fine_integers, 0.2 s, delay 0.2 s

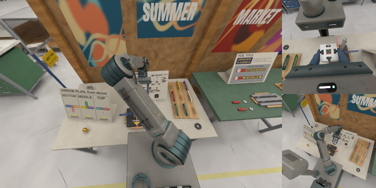R 414 103 285, -72 -2 -70, -2 100 -1, 52. Base. Camera -2 146 833, 60 -3 -80, -6 -100 0
41396,10283,28469,133,-23407,216,5190,0,0,0

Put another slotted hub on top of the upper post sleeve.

43148,16859,31706,184,-23324,116,4181,4,1,-1
